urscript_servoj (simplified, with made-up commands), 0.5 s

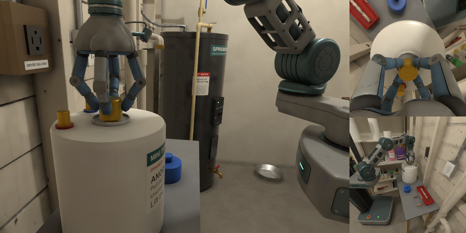R joints 41 -84 44 53 0 84 -73, 552 223 287, 0 0 -100, -43 90 0, 37, tips 0 -28 156, 29 0 157, 0 28 156, -26 0 156. Torso joints 586. Camera 262 591 399, 36 -89 -29, -92 -38 4
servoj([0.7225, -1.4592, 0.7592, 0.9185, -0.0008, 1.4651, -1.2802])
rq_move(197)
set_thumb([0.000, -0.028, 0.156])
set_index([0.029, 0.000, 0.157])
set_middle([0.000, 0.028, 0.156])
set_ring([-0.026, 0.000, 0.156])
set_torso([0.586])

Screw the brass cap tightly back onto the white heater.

servoj([0.6572, -1.3998, 0.7005, 0.9775, 0.0381, 1.4677, -0.2231])
rq_move(220)
set_thumb([0.000, 0.012, 0.128])
set_index([-0.027, 0.000, 0.107])
set_middle([0.000, -0.027, 0.107])
set_ring([0.028, 0.000, 0.106])
set_torso([0.575])
